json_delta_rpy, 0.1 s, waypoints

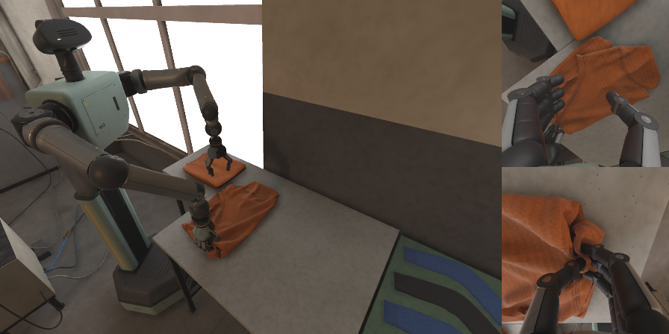R 570 -220 40, -1 1 -100, -45 -89 0, 0, tips 0 -8 145, 23 1 146, 0 10 149, -23 1 144. L 550 110 207, 1 0 -100, 92 40 1, 65, tips 0 42 145, 23 -41 147, 0 -41 147, -23 -41 147. Base. Camera 901 -808 924, -16 79 -59, 98 17 -4

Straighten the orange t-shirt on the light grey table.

{"right": {"position": {"x": 0.1, "y": -0.4, "z": 0.1}, "rotation": {"roll": 0.0, "pitch": -0.1, "yaw": 0.0}, "grip": 0.13, "thumb": {"thumb_x": 0.0, "thumb_y": -10.5, "thumb_z": -0.5}, "index": {"index_x": 0.0, "index_y": 15.3, "index_z": 0.8}, "middle": {"middle_x": 0.0, "middle_y": 4.5, "middle_z": -2.6}, "ring": {"ring_x": 0.0, "ring_y": 14.1, "ring_z": 1.7}}, "left": {"position": {"x": 0.0, "y": 0.4, "z": -0.1}, "rotation": {"roll": 0.0, "pitch": 0.1, "yaw": -0.3}, "grip": 0.52, "thumb": {"thumb_x": 0.0, "thumb_y": -0.1, "thumb_z": 0.0}, "index": {"index_x": 0.0, "index_y": -0.4, "index_z": 0.0}, "middle": {"middle_x": 0.0, "middle_y": -0.4, "middle_z": 0.0}, "ring": {"ring_x": 0.0, "ring_y": -0.4, "ring_z": 0.0}}, "base": {"forward": 0.0, "left": -0.1, "turn_left": -0.1}}
